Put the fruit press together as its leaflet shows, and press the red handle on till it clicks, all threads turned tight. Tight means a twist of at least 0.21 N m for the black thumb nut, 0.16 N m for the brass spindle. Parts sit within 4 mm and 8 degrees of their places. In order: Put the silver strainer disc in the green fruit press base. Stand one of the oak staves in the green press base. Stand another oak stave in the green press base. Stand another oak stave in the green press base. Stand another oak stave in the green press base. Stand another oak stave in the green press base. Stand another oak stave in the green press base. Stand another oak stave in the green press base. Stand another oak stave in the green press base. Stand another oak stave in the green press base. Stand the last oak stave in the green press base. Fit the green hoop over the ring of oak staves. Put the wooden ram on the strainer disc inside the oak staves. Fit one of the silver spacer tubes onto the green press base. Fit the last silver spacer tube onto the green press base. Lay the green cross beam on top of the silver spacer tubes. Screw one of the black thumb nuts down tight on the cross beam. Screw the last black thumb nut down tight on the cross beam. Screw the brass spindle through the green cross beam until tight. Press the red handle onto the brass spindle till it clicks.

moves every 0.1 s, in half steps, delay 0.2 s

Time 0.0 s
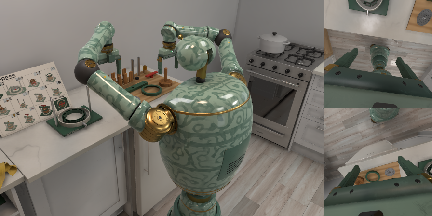C531 R513653601500600500427500432110e583610611 L439643554500600500573500569110e437606485

hold
R502492498 L502492498e506486498
R502478498e504476494 L502478498e514462493
R502462498e504458490 L504462498e518446493
R502456498e504452490 L502456498e516444495
R502464498e502458492 L500464498e512454497
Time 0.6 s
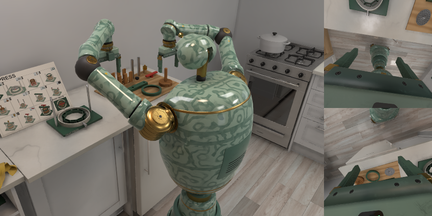C531 R513647601500600500427500431110e584605610 L440637554500600500573500569110e439598484

R498478500e502472494 L498478502e508472500
R498494502 L498494502e504490502
hold
hold
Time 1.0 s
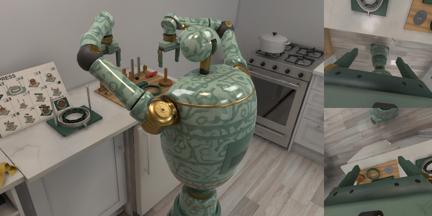C531 R513644601500600500427500432110e584598609 L439633554500600500573500569110e441592484

hold
hold
hold
R500500496498500500500
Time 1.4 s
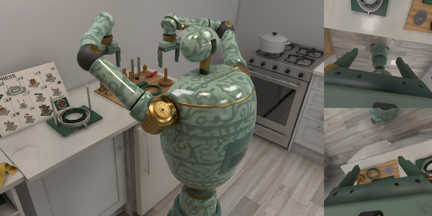C531 R513644601500600500427500432110e584599609 L439633554500600500573500569110e441592484

R504500490492500502500
R507500484484500505500
R509500480478498507500e517536517
R513498477472498509500e519548521
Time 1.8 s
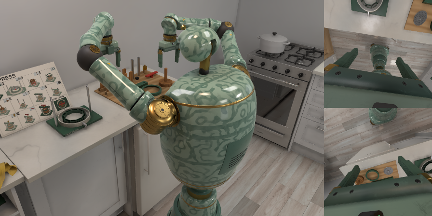C531 R513644598497600492427492432110e585600610 L439633554500600500573500569110e441592484

R519494475466500509500e529554521
R527490473462500512500e537556518
R535484476459500514500e545562516
R543476484457502516500e551566512
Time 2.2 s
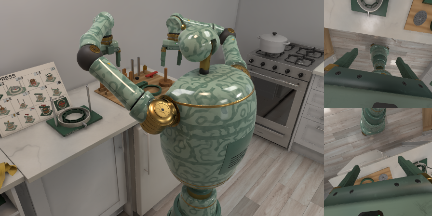C531 R518642593489593466429469436110e592612614 L439633554500600500573500569110e441592484

R552472490457506516500e562564505
R562466495459506516500e568562497 Le500504500
R572460501461508518500e576558489
R582458502463510518500e581552480
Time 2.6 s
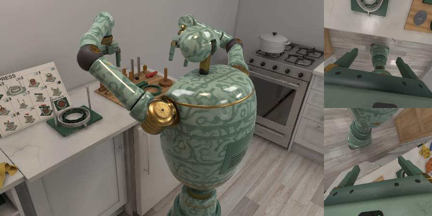C531 R528637591477579443433445451110e605626615 L439633554500600500573500569110e441592484

R590456502469510515500e583540472
R592454500475510513500e585524464
R592450494478510511500e584508456
R591448484484508509500e580494450
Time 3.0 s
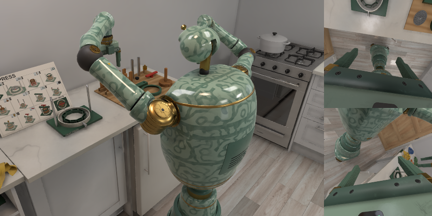C531 R547627592462559429438427472110e624635609 L439633554500600500573500569110e441592484

R585446474492506506500e572478451
R573444467496504502500e560468453
R560444459498502498500e544464458
R550448452502498494500e523476475
